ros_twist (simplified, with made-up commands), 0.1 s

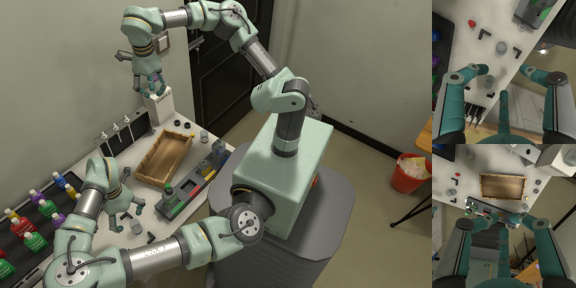R 502 -56 1271, 0 0 -100, -30 -95 0, 24, tips 0 -20 146, 17 10 146, -17 10 147. L 396 279 1067, 0 -2 -100, -68 -74 1, 62, tips 0 39 147, 34 -19 146, -33 -19 146. Base. Camera -90 533 1958, 33 -55 -77, -87 -50 -2

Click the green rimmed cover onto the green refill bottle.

right_twist: {linear: {x: 0.000, y: 0.000, z: 0.000}, angular: {x: 0.00, y: 0.00, z: 0.00}}
right_gripper: {position: 0.024}
right_thumb: {thumb_x: 0.000, thumb_y: 0.000, thumb_z: 0.000}
right_index: {index_x: 0.000, index_y: 0.000, index_z: 0.000}
right_middle: {middle_x: 0.000, middle_y: 0.000, middle_z: 0.000}
left_twist: {linear: {x: 0.049, y: 0.247, z: -0.093}, angular: {x: 0.03, y: 0.03, z: -0.17}}
left_gripper: {position: 0.062}
left_thumb: {thumb_x: 0.000, thumb_y: 0.000, thumb_z: 0.000}
left_index: {index_x: 0.000, index_y: 0.000, index_z: 0.000}
left_middle: {middle_x: 0.000, middle_y: 0.000, middle_z: 0.000}
cmd_vel: {linear: {x: 0.000, y: 0.000}, angular: {z: 0.00}}
